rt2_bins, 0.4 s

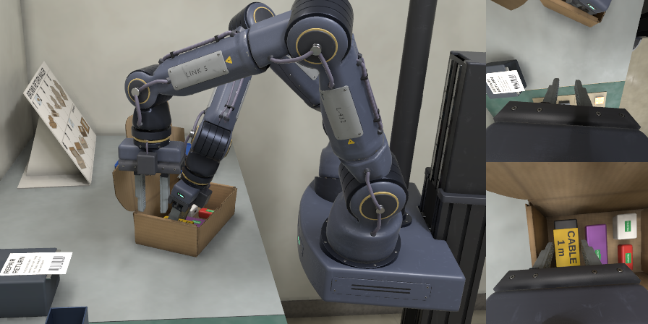R 459 43 43, 36 -10 -93, -26 -97 0, 54. L 463 237 180, 0 0 -100, -100 0 0, 31. Base. Camera 240 1164 632, 6 -93 -36, -100 -8 4

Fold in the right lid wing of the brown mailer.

0 128 128 170 128 128 128 130 128 128 128 128 128 128 184 128 128 128
